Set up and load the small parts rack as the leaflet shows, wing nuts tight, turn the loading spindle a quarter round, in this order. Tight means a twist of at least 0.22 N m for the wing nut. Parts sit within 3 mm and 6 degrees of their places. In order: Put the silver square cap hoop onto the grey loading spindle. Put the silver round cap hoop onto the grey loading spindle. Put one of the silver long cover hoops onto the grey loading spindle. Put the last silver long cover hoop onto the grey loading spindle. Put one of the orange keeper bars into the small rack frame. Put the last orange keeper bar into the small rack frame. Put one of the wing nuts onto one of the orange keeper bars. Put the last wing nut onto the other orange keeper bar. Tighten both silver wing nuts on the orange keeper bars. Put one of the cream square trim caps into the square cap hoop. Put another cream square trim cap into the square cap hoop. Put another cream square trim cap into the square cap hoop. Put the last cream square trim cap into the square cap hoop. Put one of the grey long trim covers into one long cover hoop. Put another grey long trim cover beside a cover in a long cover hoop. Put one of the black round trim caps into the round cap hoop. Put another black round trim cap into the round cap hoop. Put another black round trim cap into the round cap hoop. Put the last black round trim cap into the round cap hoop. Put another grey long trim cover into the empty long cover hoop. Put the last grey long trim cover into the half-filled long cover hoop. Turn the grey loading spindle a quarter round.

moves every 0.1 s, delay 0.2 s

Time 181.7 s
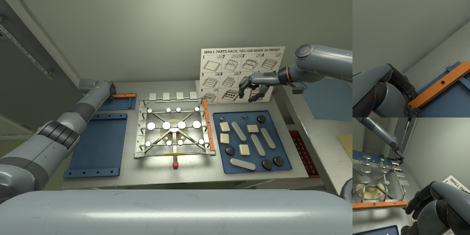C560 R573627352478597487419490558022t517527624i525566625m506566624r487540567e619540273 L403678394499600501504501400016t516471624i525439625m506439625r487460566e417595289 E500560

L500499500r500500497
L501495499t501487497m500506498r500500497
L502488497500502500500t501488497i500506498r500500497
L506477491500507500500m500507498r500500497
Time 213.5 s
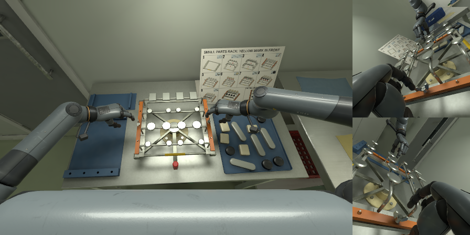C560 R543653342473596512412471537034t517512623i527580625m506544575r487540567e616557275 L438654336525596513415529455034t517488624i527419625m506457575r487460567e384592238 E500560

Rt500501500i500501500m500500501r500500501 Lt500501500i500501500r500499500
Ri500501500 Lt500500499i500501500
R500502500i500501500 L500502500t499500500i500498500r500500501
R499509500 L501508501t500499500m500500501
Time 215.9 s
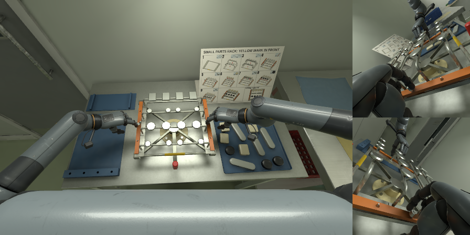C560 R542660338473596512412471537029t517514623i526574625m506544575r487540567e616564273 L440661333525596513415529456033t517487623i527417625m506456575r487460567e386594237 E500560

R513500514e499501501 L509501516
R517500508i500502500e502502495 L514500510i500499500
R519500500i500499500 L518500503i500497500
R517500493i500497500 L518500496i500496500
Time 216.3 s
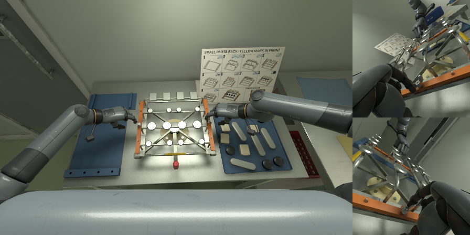C560 R545660344473596512412471537033t517514623i527582625m506544575r487540567e616565275 L441661339526596513415529456029t517487623i526425625m506456575r487460567e388595242 E500560

R512500488i500495500 L515500490i501494500
R506500484i500493500 L511500486i501494501
R501500482i499492500 L505500482i501495501
R493500482i499493500 L498500481i500496500
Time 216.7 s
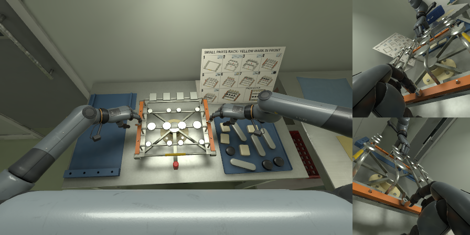C560 R551660341474596512412471537034t517514623i527585625m506544575r487540567e617564270 L447661338525596513415529456030t517486623i526424625m506456575r487460567e389596242 E500560

R487500487i500496500 L492500483i500499500
R482500493 L485500489
R481500500 L482501497i500503500
R484501507i500502500 L483501504i500505499
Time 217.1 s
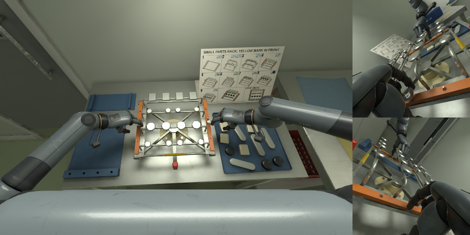C560 R548660336474596513412471538030t517514623i526576625m506544575r487540567e618563269 L446661332525596513415529456034t517486623i527416625m506456575r487460567e387595237 E500560

R488501512 L486501509i499506499
R493500516i501505500 L489500514i499507499
R500500517i501506500e494500512 L495500517i499506500
R507500517i501506500e496500508 L502500518i500504500
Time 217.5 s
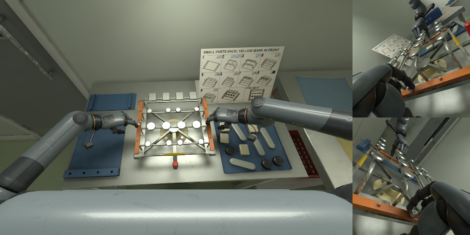C560 R543660338473596512412471537029t517514623i526574625m506544575r487540567e616564273 L440661332525596513415529456033t517487623i527417625m506456575r487460567e386594237 E500560

R512500514e499502501 L509500516
R516500508 L514500511
R519500501i500499501 L517500504i500498501
R518500494 L518500497i500496501
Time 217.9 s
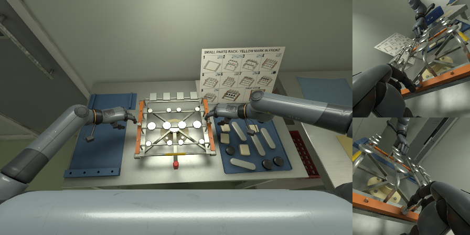C560 R545660343473596512412471537032t517514623i527582625m506544575r487540567e615565275 L441661338526596513415529456029t517487623i526425624m506456575r487460567e388595242 E500560

R514500489i500495500 L516500491i500494501
R508500485i500493500 L512501486i501494500
R502500483i499491500 L506500483i501495500
R495500482i499492500 L499500481i500496500
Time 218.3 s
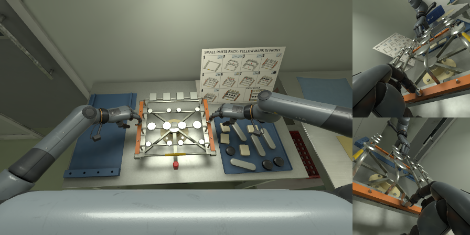C560 R551660342474596512412471537035t517514623i527586625m506544575r487540567e617564271 L447661338525596513415529456030t517486623i526424625m506456575r487460567e389597242 E500560

R488500485 L492500483
R483500491 L486500488i500501500
R484500497 L485500494i500503500
R490500500i500502499 Li500505500
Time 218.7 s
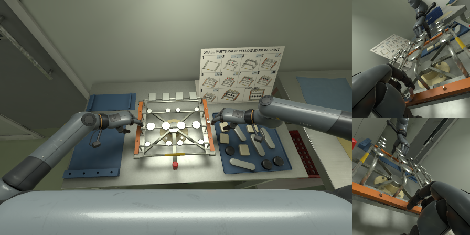C560 R549660336474596513412471537030t517514623i526576625m506544575r487540567e618563269 L446661332525596513415529456034t517486623i527416625m506456575r487460567e387595237 E500560

R496501501i500503499 L496500501i499506500
Ri501505500 Li499507499
Ri501506500
Ri501506501 Li499506499
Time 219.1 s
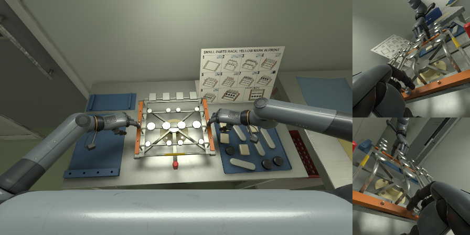C560 R545660335473596512412471537029t517514623i526574624m506544575r487540567e618563270 L443661330525596513415529456034t517487623i527417625m506456575r487460567e387594235 E500560

hold
Li500505500
R497499502i501504500 L497500502
R493500506 L492500504i500503500
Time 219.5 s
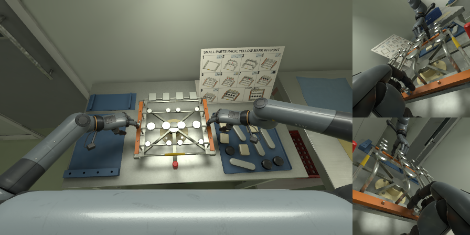C560 R545661335473596512412471537031t517514623i526578625m506544575r487540567e617563270 L443661330525596513415528456032t517487623i527420625m506456575r487460567e386594235 E500560

R491500512 L488500509i500502500
R493500516 L489501514
R499500517e495500510 L494501517i500501500
R505500516 L501500517
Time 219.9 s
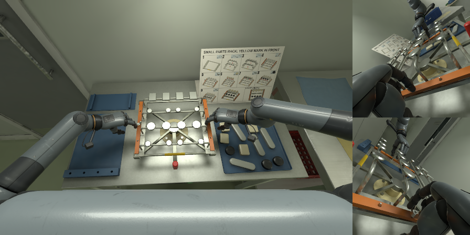C560 R542661338473596512412471537031t517514623i526579625m506544575r487540567e616564273 L440661332525596513415528456030t517486623i526423625m506456575r487460567e386594237 E500560

R512500514 L508500515i500498500
R517500508 L515500511
R519500501 L518500505i500496501
R518500494i500497500 L518500498i500495501
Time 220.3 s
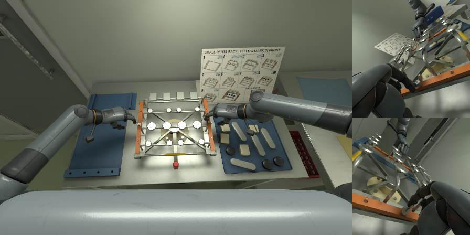C560 R545660343473596512412471537033t517514623i527583625m506544575r487540567e615565275 L440661338526596513415529456029t517486623i526425625m506456575r487460567e388595242 E500560

R514500490i500495500 L516500492i501494501
R509501485i500493500 L512500486
R502501482i499492500 L507500483i500495500
R496501482i499491500 L500500481
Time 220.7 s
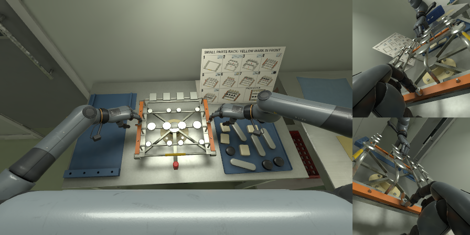C560 R551660342474596512412471537034t517514623i527585625m506544575r487540567e617564271 L447662338525596513415529456030t517486623i526423625m506456575r487460567e389597242 E500560

R489500484 L493500483
R484500490 L487500488i500502499
R482500497 L483500494
R483501504 L483500501i500505499
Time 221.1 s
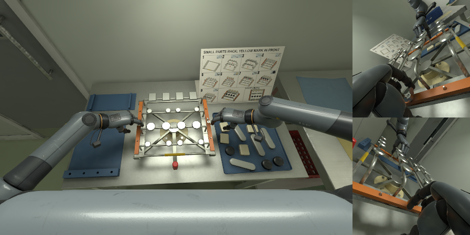C560 R549661336473596513412471537030t517514623i526576625m506544575r487540567e618563268 L446662332525596513415529456034t517486623i527416625m506456575r487460567e387595237 E500560

R487501510i500503501e493500515 L484500507i499506500
R492501514i501505501e493500515 L488500512i499507500
R497500517i501506501e494502511 L493500517i499507500
R505500517i501506500 L500500519i499505500
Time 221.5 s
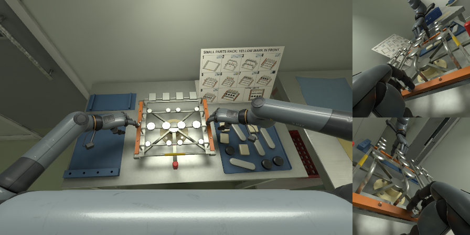C560 R543661338473596512412470537029t517514623i526573625m506544575r487540567e616564273 L440662332525596513415529456034t517487623i527417625m506456575r487460567e386594236 E500560

R511500515i501505500 L507500517
R516500510 L512500512
R516501505 L514500507i500498500
R511501501 L510500504i500496500
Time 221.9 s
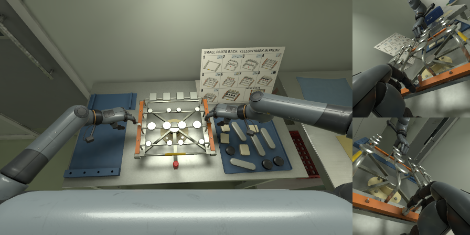C560 R544661343473596512412471537032t517514623i527581626m506544575r487540567e615565275 L440662338526596513415529456029t517487623i526425625m506456575r487460567e388595242 E500560

Ri500496499 Li500494500
R503500501i500494499 Li501492501
R503500501i500493499 Li501491501
Ri500493499 Li501491501
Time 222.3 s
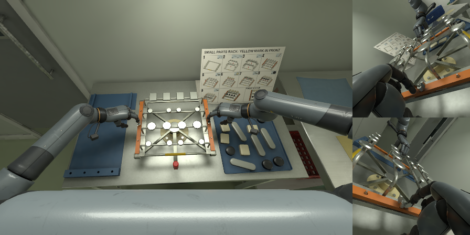C560 R548661344473596512412471537034t517514623i527585625m506544575r487540567e616566274 L443662340525596513415529456028t517486623i526427624m506456575r487460567e389596244 E500560

Ri499493499 Li501491500
Ri499492500
Ri499492500 Li501491500
Ri499492500
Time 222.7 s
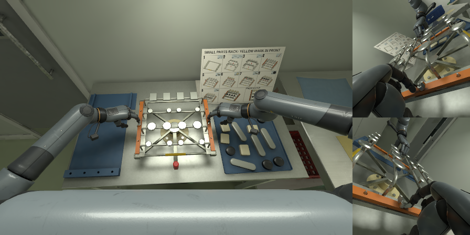C560 R548661344474596512412471537033t517514623i527582624m506544575r487540567e616565274 L443662340525596513415529456030t517486623i526424625m506456575r487460567e389596243 E500560

hold
R502500500 L502500499
hold
Rt500501500i500496500 L502499499500500500500t500498500i500498500
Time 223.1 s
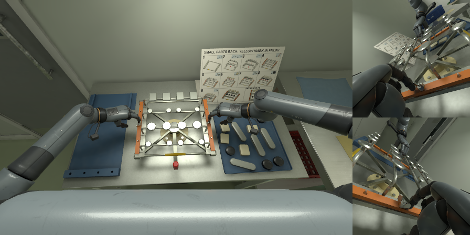C560 R548661344474596512412471537031t517514623i526579625m506544575r487540567e616565274 L443662340525596513415529456032t517486623i527419625m506456575r487460567e389596243 E500560

R502499501t500506500i500499500 L501498499t500492500i499507500
R501497502t500511500i500501500 L498496500t500488500i499512500
R501486501t500511500 L497488500t500489500i499512500
R500474500500499499500t500510500 L498479499t500490500i499512500e490489498
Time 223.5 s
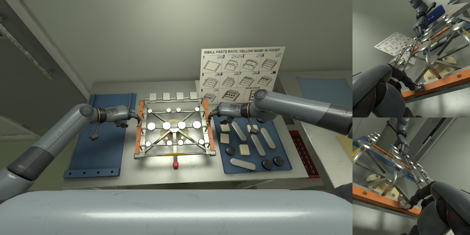C560 R548661344474596512412471537030t517515623i526579625m506544575r487540567e615565274 L443662340526596513415529456030t517484623i527419625m506456575r487460567e389596243 E500560

R495477498500498495500i500499500 L502481498499498503500t500501500i500502500
R489490496500497491500t500500499i500494500m500500499r500500499 L507490498499497506500t500497499i499507498m500500498r500500498
R487496497500496489500t500498500i500499500e494478518 L510496498499496507500t500499500i500504500m500500499r500500499e494493502
R486498497500495488500t500502500i500495500e491477521 L511497498499495508500t500496500e494492503
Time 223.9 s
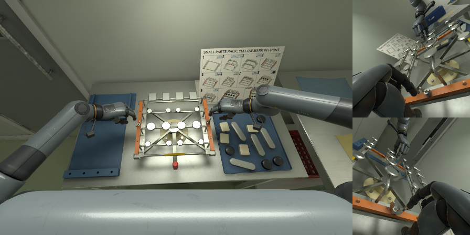C560 R547653345476596512411473536018t517527623i527579625m506544575r487540567e616558275 L442655340523596513415527455012t517473624i525433625m506456575r487460567e385593243 E500560

R487498497501495488500t500501501i499491500e487475524 L512496498499495508500i500502501m500500501r500500501e497496503
R487497496501495488500t500502500i499488500e486475523 L511495498499496508500t500499500i500502500e501501503
R486496495501495488500t500503500i499488500r500500501e489485517 L511495497499496508500t500494499i499507498m500500499r500500499e502502504
R489497496500493492500i500494500 L510497497499493507500t500499500i500502499m500500501r500500501e504505501
